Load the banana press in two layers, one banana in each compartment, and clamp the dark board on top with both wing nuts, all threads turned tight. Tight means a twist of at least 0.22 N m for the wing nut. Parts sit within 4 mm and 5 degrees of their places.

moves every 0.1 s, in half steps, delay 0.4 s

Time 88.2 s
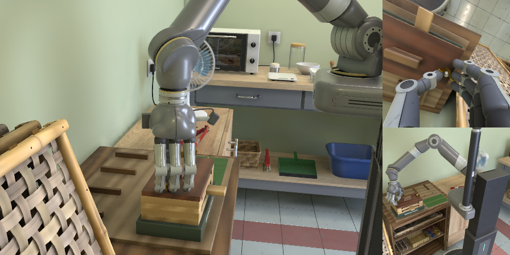C518 R493603475500600499517499401023t500478674i530524677m500524677r470524677e545475536

R500498500500538500500
R500500500499554502500
R500500500500558500500
R500500500500558500500e505498489
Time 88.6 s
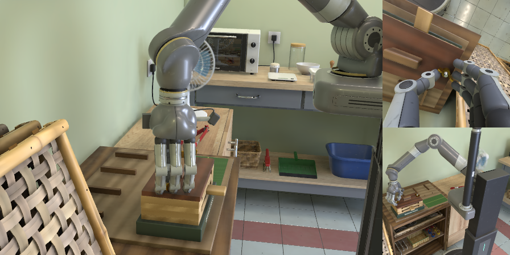C518 R493603475500600500515499401027t500474676i530524678m500524678r470525678e545475536

R500500500500560500500
R500500500500560500500
R500500500500558500500
R500500500500558500500
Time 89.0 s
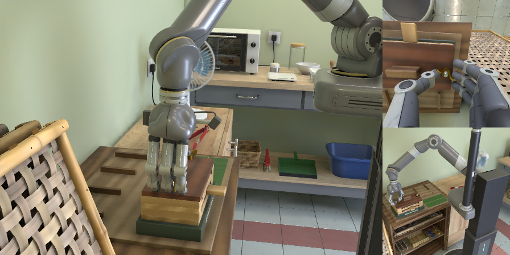C518 R492603475500600500476499403028t500473676i530524678m500524678r470524678e547474533

R500500500500558500500t500501500
R500500500500558500500
R500500500500560500500
R500500500500560500500
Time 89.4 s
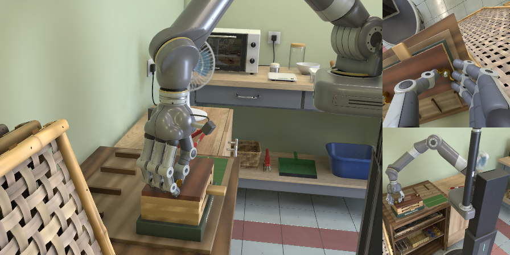C518 R492603475500600500440500420028t500473676i530524678m500524678r470524678e549474530

R500500500500560500500t500502500
R500500500500560500500
R501500498500560500500
R501500498500550500500m500498499
